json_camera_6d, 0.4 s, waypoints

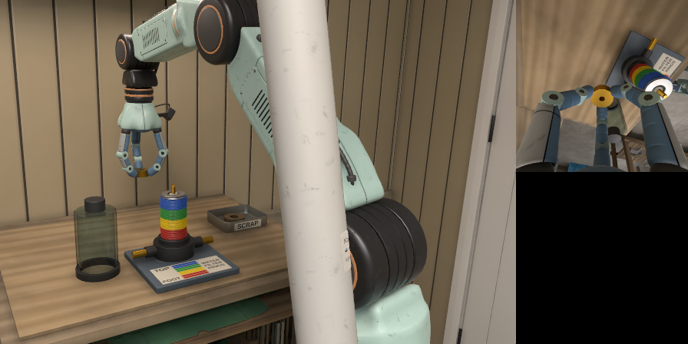R -259 -6 1062, -4 97 25, 42 24 -87, 27, tips 0 -22 146, 19 11 146, -18 10 146. Base. Camera 1275, 4 -97 -24
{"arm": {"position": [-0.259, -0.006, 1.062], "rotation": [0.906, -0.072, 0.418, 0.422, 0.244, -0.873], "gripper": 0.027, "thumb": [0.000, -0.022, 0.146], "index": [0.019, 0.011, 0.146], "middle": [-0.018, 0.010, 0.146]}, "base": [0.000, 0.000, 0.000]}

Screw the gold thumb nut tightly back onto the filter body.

{"arm": {"position": [-0.190, -0.015, 1.006], "rotation": [0.922, -0.069, 0.382, 0.387, 0.242, -0.890], "gripper": 0.012, "thumb": [0.000, -0.009, 0.140], "index": [0.001, 0.001, 0.137], "middle": [0.001, 0.000, 0.136]}, "base": [0.000, 0.000, 0.000]}
